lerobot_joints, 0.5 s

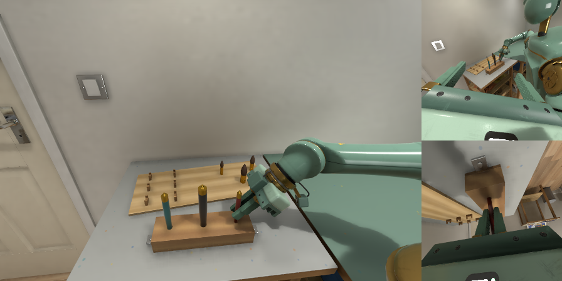R joints 82 103 -74 137 -82 50 132, 406 -296 900, 37 57 -73, -84 54 -1, 10. L joints 29 54 53 120 -72 111 -74, 320 336 1165, 24 -97 -9, -92 -19 -35, 110. Torso joints 194. Base. Head -38 27. Camera 205 -56 1255, 70 -55 -46, -61 -79 0
{"right_j1.pos": 82.1, "right_j2.pos": 103.3, "right_j3.pos": -74.0, "right_j4.pos": 137.0, "right_j5.pos": -82.4, "right_j6.pos": 50.3, "right_j7.pos": 132.4, "right_grip.pos": 10, "left_j1.pos": 28.8, "left_j2.pos": 53.9, "left_j3.pos": 52.8, "left_j4.pos": 119.6, "left_j5.pos": -71.5, "left_j6.pos": 110.8, "left_j7.pos": -74.5, "left_grip.pos": 100, "t1.pos": 193.7, "forward.pos": 0.0, "left.pos": 0.0, "turn_left.pos": 0.0, "pan.pos": -37.9, "tilt.pos": 27.1}

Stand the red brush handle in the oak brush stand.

{"right_j1.pos": 81.3, "right_j2.pos": 103.0, "right_j3.pos": -74.9, "right_j4.pos": 136.9, "right_j5.pos": -83.1, "right_j6.pos": 48.8, "right_j7.pos": 132.7, "right_grip.pos": 0, "left_j1.pos": 29.1, "left_j2.pos": 53.9, "left_j3.pos": 52.3, "left_j4.pos": 119.6, "left_j5.pos": -71.3, "left_j6.pos": 110.4, "left_j7.pos": -74.5, "left_grip.pos": 100, "t1.pos": 193.7, "forward.pos": -0.1, "left.pos": 0.0, "turn_left.pos": 0.0, "pan.pos": -37.8, "tilt.pos": 27.1}
